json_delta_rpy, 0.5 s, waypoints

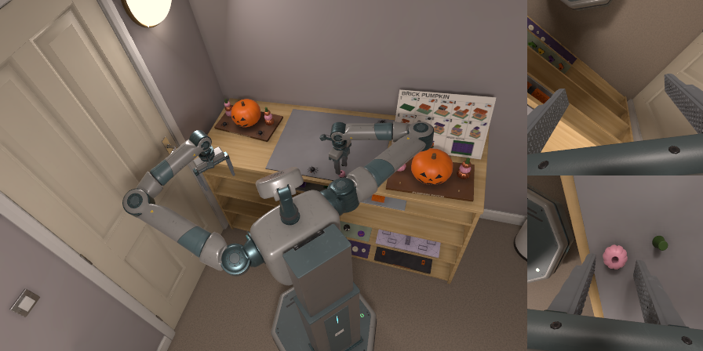R 380 -438 68, 0 0 -100, 38 -92 0, 51. L 507 127 293, 0 0 -100, 0 100 0, 128. Base. Camera -650 233 1581, 62 -17 -76, -47 -86 -20

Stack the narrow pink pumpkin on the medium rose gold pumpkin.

{"right": {"position": {"x": 1.1, "y": 0.1, "z": -41.2}}, "left": {"position": {"x": 0.0, "y": 0.8, "z": -0.1}, "rotation": {"roll": -0.1, "pitch": -0.1, "yaw": 0.0}}, "base": {"forward": -0.1, "left": -0.1, "turn_left": 0.0}}
